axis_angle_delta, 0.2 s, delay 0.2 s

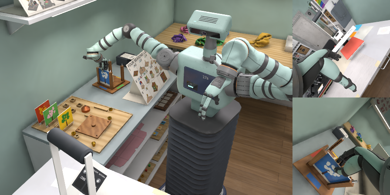R 78 -759 149, -5 1 -100, -98 -20 4, 13, tips 13 27 105, 20 52 105, 5 52 105. L 471 259 512, 0 0 -100, -100 0 0, 81, tips 13 10 103, 18 -89 104, 3 -90 105. Base. Camera 1154 582 1036, -63 -55 -55, -66 75 0

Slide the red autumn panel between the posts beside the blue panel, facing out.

right position: 4.6 2.3 6.0; rotation: -0.02 -0.49 -0.87 19.6; gripper: 1.6; thumb: 0.0 -0.2 0.0; index: 0.1 0.2 0.0; middle: 0.0 0.2 0.0
left position: -0.1 0.1 0.0; rotation: -0.99 -0.15 -0.01 0.1
base: 0.0 0.0 0.0
